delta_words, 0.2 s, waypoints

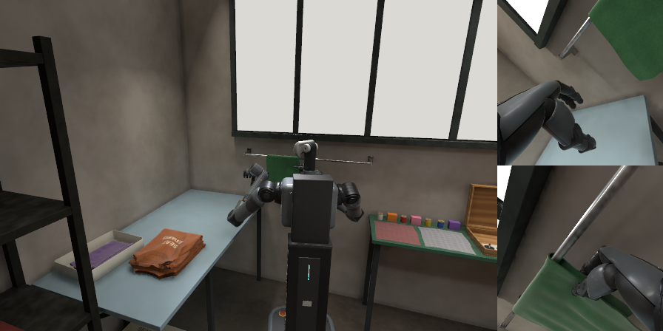R 365 546 2022, -85 0 53, 53 1 85, 1, tips 16 35 125, 24 52 125, 6 53 126, -13 48 121. L 7 624 1934, -16 90 40, 23 43 -87, 70, tips 17 -4 124, 27 -90 125, 6 -90 125, -17 -91 121. Base. Camera 1680, 0 26 97, 100 1 0

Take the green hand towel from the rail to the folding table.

R right 24 near 8 tipaway 0 close 1t503524492i499488496m500492496r500500500 L right 0 open 1t500501500i500500500m500500500r500500500 B500500500
